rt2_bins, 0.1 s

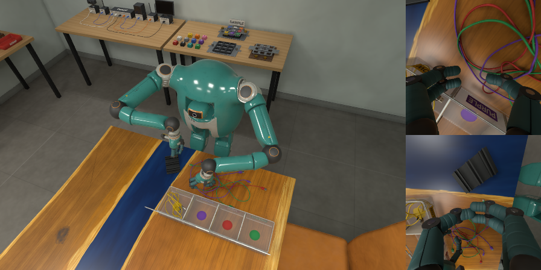R 331 -56 901, 0 0 -100, -100 -2 0, 0, tips 0 -5 129, 12 3 130, -12 4 130. L 423 113 804, -3 -24 -97, -46 86 -20, 40, tips 0 29 129, 12 -28 131, -12 -28 131. Base. Camera 1052 434 2017, -60 -28 -75, -38 93 -4

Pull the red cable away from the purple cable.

0 128 128 128 128 128 128 255 128 128 128 128 128 128 128 128 128 129 131 137 128 128 128 173 128 128 128 128 128 128 128 128 128 128 128 128
